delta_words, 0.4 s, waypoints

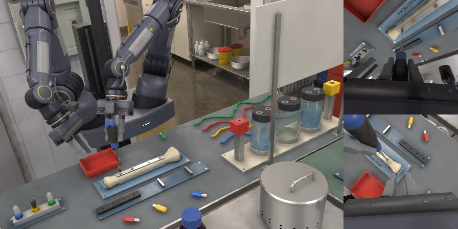R -330 586 898, 48 87 -13, -25 -1 -97, 20. L -240 562 933, -12 88 -47, 97 0 -23, 31. Base. Camera 741, -4 47 88, 100 9 0

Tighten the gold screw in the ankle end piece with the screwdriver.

R right 0 L left 1 down 7 tipaway 0 close 31 B500500500
